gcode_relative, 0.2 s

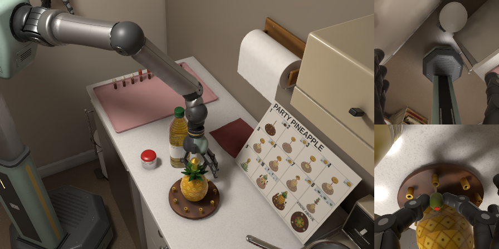R 35 -798 76, -25 -9 -96, 21 -98 4, 13, tips 0 -16 145, 23 78 144, 0 14 146, -23 79 145. L 570 125 308, 0 0 -100, 0 -100 0, 126, tips 0 76 145, 23 -74 147, 0 -74 147, -23 -74 147. Base. Camera -794 -1083 1113, 68 26 -68, 36 -93 0

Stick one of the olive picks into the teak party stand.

T1 G91 G1 X-0.3 Y0.1 Z-2.6 A0.0 B0.0 C0.0 S0.1
